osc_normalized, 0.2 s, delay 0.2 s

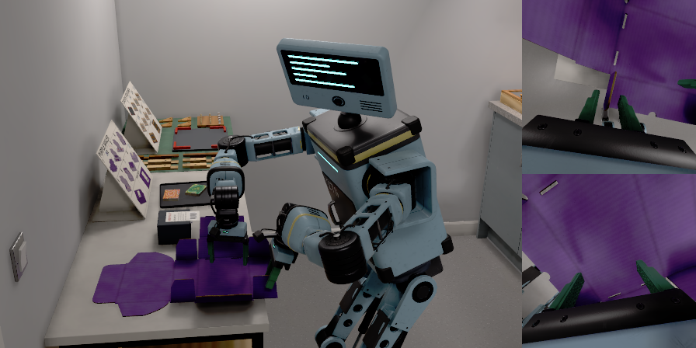R 456 -12 44, 0 0 -100, 92 -40 0, 94. L 373 161 60, 34 -7 -94, -17 -99 1, 34. Base. Camera 761 1591 969, -23 -90 -37, -97 25 -1

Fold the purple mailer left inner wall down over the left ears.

[0.007, 0.001, -0.071, -0.002, 0.005, 0.018, -0.71, 0.000, 0.000, 0.000, 0.000, 0.000, 0.000, 0.38, 0.000, 0.000, 0.000]
